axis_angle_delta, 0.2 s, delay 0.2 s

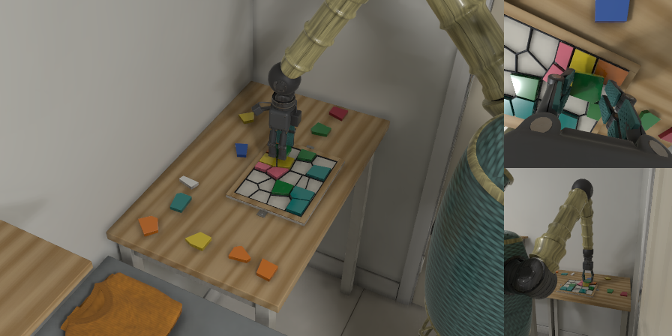R 706 -199 60, 1 0 -100, 19 -98 0, 54. Base. Camera 28 978 1173, 41 -63 -66, -84 -55 -1

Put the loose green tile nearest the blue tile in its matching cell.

position: -6.5 -0.4 -0.8; rotation: -0.01 0.12 -0.99 6.2; gripper: 5.3
base: 0.0 0.0 0.0
